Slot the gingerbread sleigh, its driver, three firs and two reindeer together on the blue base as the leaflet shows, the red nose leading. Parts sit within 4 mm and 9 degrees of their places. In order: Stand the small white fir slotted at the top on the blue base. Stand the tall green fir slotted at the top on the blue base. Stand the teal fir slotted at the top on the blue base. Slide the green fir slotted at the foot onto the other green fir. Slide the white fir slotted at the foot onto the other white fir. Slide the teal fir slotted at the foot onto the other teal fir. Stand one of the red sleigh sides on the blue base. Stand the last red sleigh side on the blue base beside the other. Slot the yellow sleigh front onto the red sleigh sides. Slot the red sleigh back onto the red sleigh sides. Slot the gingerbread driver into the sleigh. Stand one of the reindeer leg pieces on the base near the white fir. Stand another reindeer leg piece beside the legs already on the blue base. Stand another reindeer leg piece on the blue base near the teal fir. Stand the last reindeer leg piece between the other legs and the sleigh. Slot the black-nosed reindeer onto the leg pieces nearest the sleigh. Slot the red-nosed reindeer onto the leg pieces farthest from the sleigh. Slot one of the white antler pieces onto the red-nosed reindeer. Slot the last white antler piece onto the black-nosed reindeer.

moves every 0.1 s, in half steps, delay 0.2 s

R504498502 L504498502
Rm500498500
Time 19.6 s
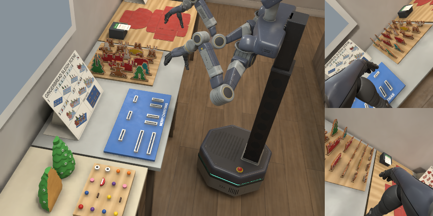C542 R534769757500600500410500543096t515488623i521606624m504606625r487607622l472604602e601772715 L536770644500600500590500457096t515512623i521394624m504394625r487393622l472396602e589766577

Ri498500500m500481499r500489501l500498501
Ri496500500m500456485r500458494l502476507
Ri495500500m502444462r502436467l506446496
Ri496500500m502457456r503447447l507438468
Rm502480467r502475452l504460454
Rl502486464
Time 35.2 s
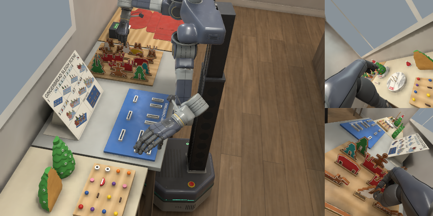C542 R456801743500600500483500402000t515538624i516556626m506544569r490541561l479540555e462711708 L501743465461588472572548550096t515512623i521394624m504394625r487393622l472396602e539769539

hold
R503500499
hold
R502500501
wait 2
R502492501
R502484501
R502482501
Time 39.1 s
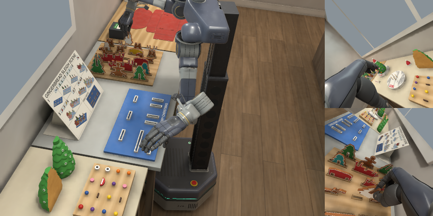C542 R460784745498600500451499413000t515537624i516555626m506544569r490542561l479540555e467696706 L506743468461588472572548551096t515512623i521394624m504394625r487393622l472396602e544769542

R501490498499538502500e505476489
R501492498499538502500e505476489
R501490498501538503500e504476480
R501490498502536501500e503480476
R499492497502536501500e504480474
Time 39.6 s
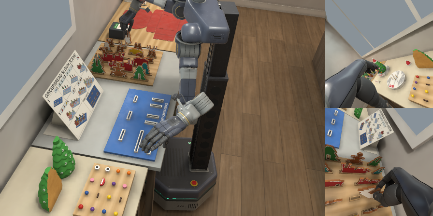C542 R460782745496600501424498436000t515537624i516555626m506544569r490542561l479540555e468691702 L506743468461588472572548551096t515512623i521394624m504394625r487393622l472396602e544768542

R499492497501538503500
R500492496501538503500e501492461
R500494496502536501500e498508452
R500494496502536501500
R499496493501536503500
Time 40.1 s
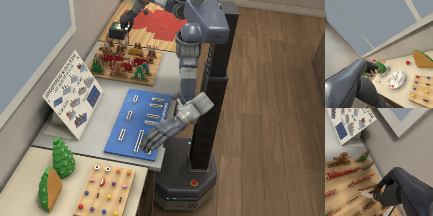C542 R459779743496600504406497466000t515538624i516555626m506544569r490542561l479540555e468688693 L506743468461588472572548551096t515512623i521394624m504394625r487393622l472396602e544769541

R496496494502538501500
R496496494502538501500e506504442
R497496492502536501500
R499498493502534501500
R498498495502532501500
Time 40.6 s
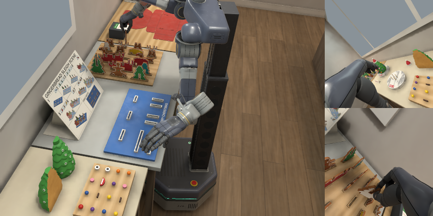C542 R458778741497600507400497501000t515538624i516555626m506544569r490542561l479540555e470687679 L506743468461588472572548551096t515512623i521394624m504394625r487393622l472396602e544768542

R499500497502524501500
R501500498502516501500
R502500501
R501500503500502500500
R501500503
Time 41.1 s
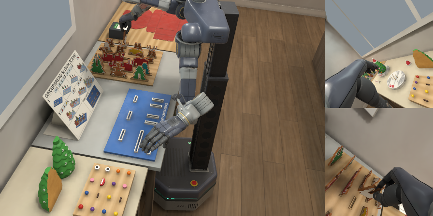C542 R457778740498600509403496524000t515538624i516555626m506544569r490542561l479540555e473686672 L506743467461588472572548551096t515512623i521394624m504394625r487393622l472396602e544768542

hold
hold
Re496536477
R501500503e494572461
Re496590455
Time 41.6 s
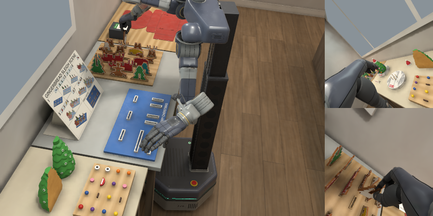C542 R457778740498600509403496524000t515538624i516555626m506544569r490542561l479540555e472689670 L506743468461588472572548551096t515512623i521394624m504394625r487393622l472396602e544768542

Re501596460
Re505600465
Re512600477
Re516598481
Re522598487
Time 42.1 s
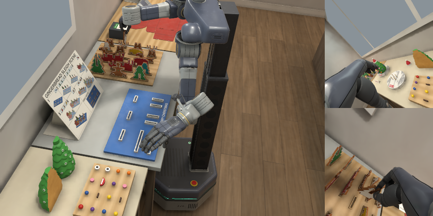C542 R457778740498600509403496524000t515538624i516555626m506544569r490542561l479540555e473715660 L506743467461588472572548551096t515512623i521394624m504394625r487393622l472396602e544769542

Re526596493
Re532598500
Re536598508
Re539592516
Re543588522
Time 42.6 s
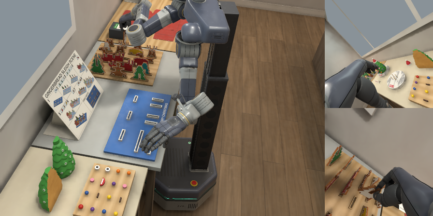C542 R457778740498600509403496524000t515538624i516555626m506544569r490542561l479540555e481741659 L506743467461588472572548551096t515512623i521394624m504394625r487393622l472396602e544769542

Re545582527
Re547578534
Re549572539
Re552566543
Re550560546
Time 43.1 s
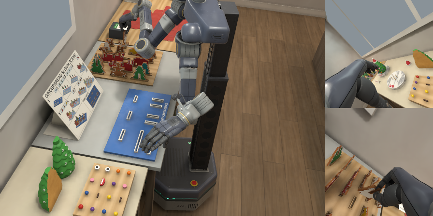C542 R457778740498600509403496524000t515538624i516555626m506544569r490542561l479540555e494764667 L506743467461588472572548551096t515512623i521394624m504394625r487393622l472396602e544769542

Re550552548
R501498503e548544547
Re547538549
Re543534548
Re540526544
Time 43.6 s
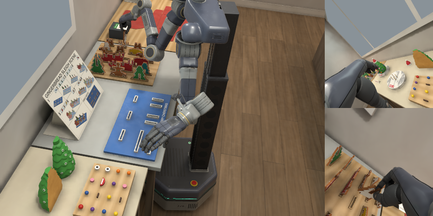C542 R457778740498600509403496524000t515538624i516555626m506544569r490542561l479540555e507777680 L506743468461588472572548551096t515512623i521394624m504394625r487393622l472396602e544768542

Re537522541
Re533516537
hold
hold
R502500501
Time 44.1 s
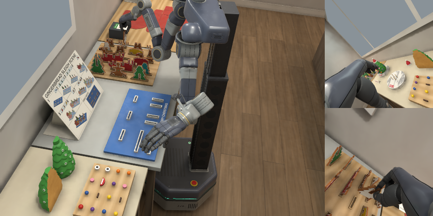C542 R457778740498600509403496524000t515538624i516555626m506544569r490542561l479540555e516782690 L506743468461588472572548551096t515512623i521394624m504394625r487393622l472396602e544768542

hold
hold
R498488495
R492476484
R477472461
R464476436
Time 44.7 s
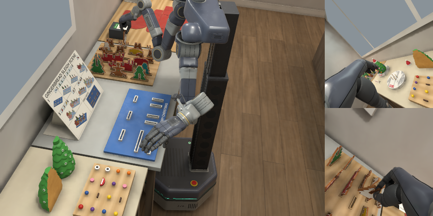C542 R456776739498600509403496524000t515538624i516555626m506544569r490542561l479540555e514781690 L506743468461588472572548551096t515512623i521394624m504394625r487393622l472396602e544768542

R458484418
R458490407
R466496402
R476500400
R489502399
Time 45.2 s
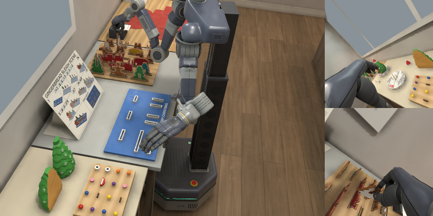C542 R446772718498600509403496524000t515538624i516555626m506544569r490542561l479540555e514781684 L506743467461588472572548551096t515512623i521394624m504394625r487393622l472396602e544768542

R501502397
R515504398
R527506401
R539510404498498499500
R546514407
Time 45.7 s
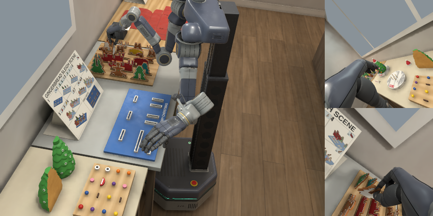C542 R445773690498600509403496524000t515538624i516555626m506544569r490542561l479540555e521782680 L506743467461588472572548551096t515512623i521394624m504394625r487393622l472396602e544768542

R553518411
R558520416
R562524417
R563530420
R563536424
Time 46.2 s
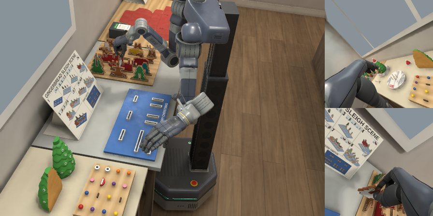C542 R459777664498600509403496523000t515538624i516555626m506544569r490542561l479540555e531785682 L506743467461588472572548551096t515512623i521394624m504394625r487393622l472396602e544768542

R562544428
R559554433
R554564442
R541572456
R529574471
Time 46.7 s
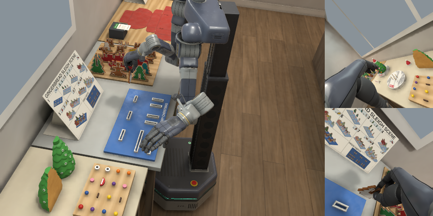C542 R476792642498600509403496523000t515538624i516555626m506544569r490542561l479540555e536786688 L506743467461588472572548551096t515512623i521394624m504394625r487393622l472396602e544768542

R517562485
R509542495
R503522499500498500500
R502506501t502506499i501495499
hold
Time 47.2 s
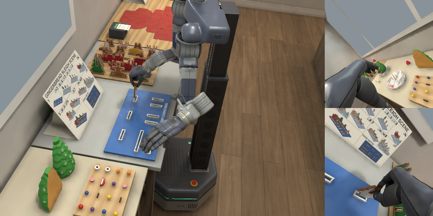C542 R480806638498600509403496523000t515538624i516555626m506544569r490542561l479540555e539786693 L506743468461588472572548551096t515512623i521394624m504394625r487393622l472396602e544768542

hold
hold
hold
hold
R500498504
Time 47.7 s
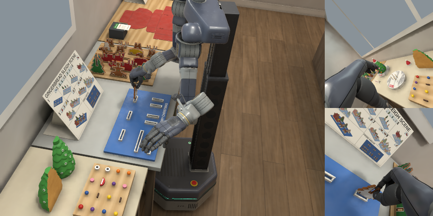C542 R480806638498600509403496523000t516538625i516556626m506543569r490542561l479540555e539786693 L506743467461588472572548551096t515512623i521394624m504394625r487393622l472396602e544768542

hold
hold
hold
R504510502499496502500
R506518500498492504500
R506518502498492504500
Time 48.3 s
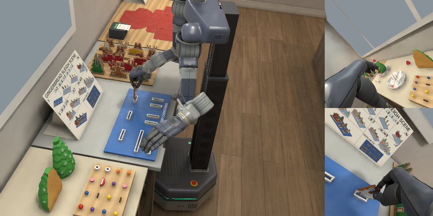C542 R480807638498600509402496522000t516538625i516556626m506543569r490542561l479540555e539786694 L506743467461588472572548551096t515512623i521394624m504394625r487393622l472396602e544768542

R502514501
R499510497
R500504496
R502504501495502502500
R503508508490500503500
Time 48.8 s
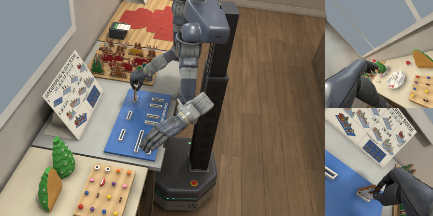C542 R480811637496600508402494518000t516538625i516556626m506543569r490542561l479540555e540786696 L506743467461588472572548551096t515512623i521394624m504394625r487393622l472396602e544768542

R503512514486500503500
R504514517484500502500
R504510512488500502500
hold
Rt500505498
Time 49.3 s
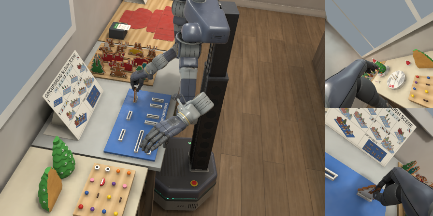C542 R481813639494600497402494519000t516538625i516556626m506543569r490542561l479540555e544785704 L506742468461588472572548551096t515512623i521394624m504394625r487393622l472396602e544768542

hold
Rt500504499i500495499
R503502503t500501500i500498500
Rt500499500i500501500
Rt500498500i500502499
